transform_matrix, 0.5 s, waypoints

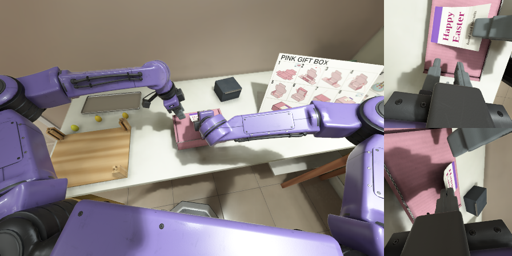R 481 15 135, 67 22 -71, 67 23 71, 0. L 501 104 147, 10 -29 -95, -95 -31 0, 28. Base. Head 7 56. Camera 120 9 618, 55 7 -83, 12 -99 0
right matrix: -0.317 0.668 0.673 0.481 0.949 0.227 0.221 0.015 -0.005 0.709 -0.705 0.135; gripper: 0.000
left matrix: 0.291 -0.952 0.097 0.501 -0.905 -0.307 -0.295 0.104 0.310 -0.002 -0.951 0.147; gripper: 0.028
base: 0.000 0.000 0.000
head: 0.125 0.984

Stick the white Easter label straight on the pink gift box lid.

right matrix: -0.317 0.669 0.672 0.464 0.948 0.227 0.221 0.009 -0.005 0.707 -0.707 0.098
left matrix: 0.292 -0.952 0.095 0.501 -0.906 -0.307 -0.291 0.104 0.306 -0.001 -0.952 0.146
base: 0.000 0.000 0.001
